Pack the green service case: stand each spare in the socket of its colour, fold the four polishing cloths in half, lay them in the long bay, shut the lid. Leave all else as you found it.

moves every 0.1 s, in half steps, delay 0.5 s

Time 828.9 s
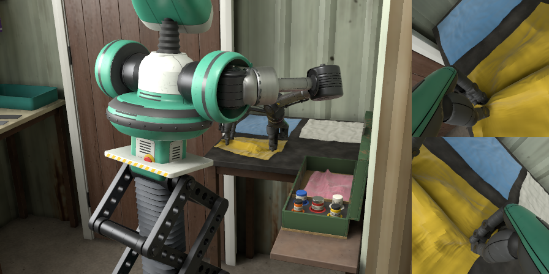C520 R562674689499600493525507597000t514543624i524547625m506548624r490540565l479539558e586589597 L520673708496599490457489411000t513464626i521451625m505450625r491459563l479461557e427613710

Rl500500498 Lr500499497l500499498
Rr499501497l500500498 Ll500499498
R500500502 Lr500499498
R500498502l500501499 L499502504l500499499
R500496502r500501499 L499500504504500499500r500499499
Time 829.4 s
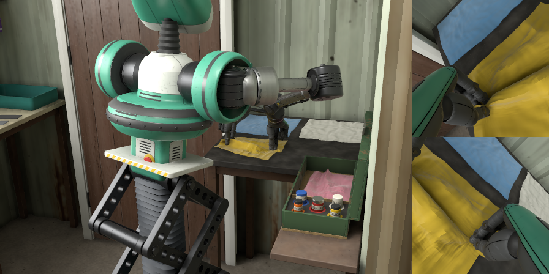C520 R562674689499600493525507597000t515546623i523547625m506548623r491540560l480540554e586589597 L520673708496599489457489411000t513464626i524452625m505450625r490459559l479460554e427613710

R500492502502500501500l500501499 L499496504506500499500
R500488500504500501500r500502499l500501499 L499492502508500498500m500513492
R500484500504500499500 L498488500508500498500
R500484500504500499500l500501500 L498484499508500498500
R500484500504500499500 L500484498507498496500
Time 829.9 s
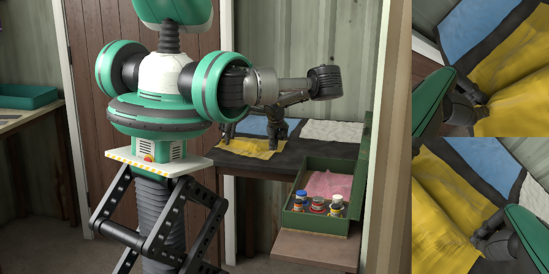C520 R562674689499600493525507597000t515546623i524547625m506548623r490541557l479540552e586589597 L520673708496599490457489411000t513464626i523452625m505451624r490458556l478459551e427613710

R500484498504500499500 L500484500507500496500
R500486498504500499500 L500486500506500499500
R500490498504500499500t503520491i497491496m500492496 L500488500506500499500
R500492500t502514494i498494497m500495498r500501498l500501498 L500492498
R500494500t500503498i499500499m499500500 L500494498
